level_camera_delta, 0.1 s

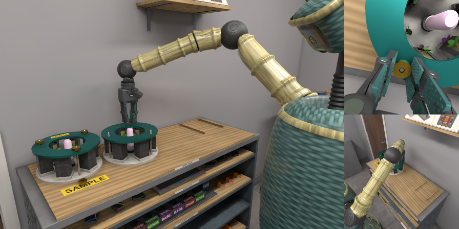R -204 337 1089, -1 100 0, -80 -1 -60, 27. Base. Camera 1362, 0 28 96, 100 0 0

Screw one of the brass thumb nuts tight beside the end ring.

R500502498499558499490 B500500500
